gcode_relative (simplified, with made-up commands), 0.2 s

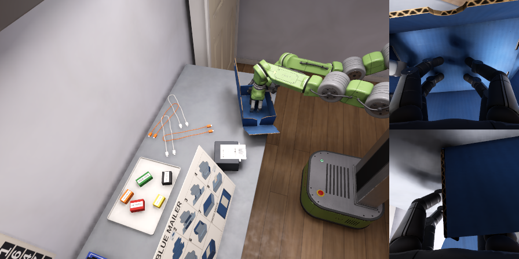R 694 -86 33, 64 24 -73, -27 96 8, 5, tips 19 -11 146, 18 10 144, -18 14 145, -18 -7 146. L 654 18 18, 5 1 -100, -21 98 0, 38, tips 19 27 146, 18 -27 146, -18 -28 147, -18 28 146. Base. Camera 579 966 1036, 27 -55 -79, -94 -32 -9

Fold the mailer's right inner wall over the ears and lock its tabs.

T1 G91 G1 X-0.5 Y-0.3 Z-2.2 A0.3 B-2.4 C0.1 S0.0
T2 G91 G1 X2.1 Y-0.9 Z3.9 A0.0 B0.0 C0.0 S61.7
T2 M100 (thumb) 0.0 1.2 1.0
T2 M100 (index) 0.0 -0.2 1.1
